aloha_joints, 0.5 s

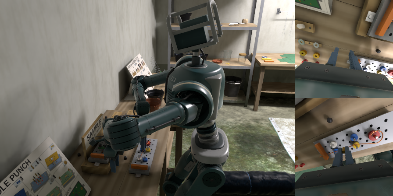R joints 72 8 -97 115 68 -83 118, 265 61 75, -1 10 -99, -16 -98 -10, 10. L joints 102 58 -125 124 -99 66 -114, 357 242 86, 0 1 -100, 0 -100 -1, 33. Torso joints 418. Base. Camera 50 1036 781, 17 -90 -40, -98 -18 -2
[1.779, 1.008, -2.178, 2.164, -1.730, 1.159, -1.986, 0.30, 1.256, 0.135, -1.698, 2.004, 1.193, -1.454, 2.051, 0.09, 0.418, 0.000, 0.000, 0.000]

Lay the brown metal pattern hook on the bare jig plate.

[1.779, 1.008, -2.177, 2.164, -1.730, 1.159, -1.986, 0.30, 1.242, 0.142, -1.715, 2.004, 1.163, -1.442, 2.060, 0.00, 0.418, 0.000, 0.000, 0.000]
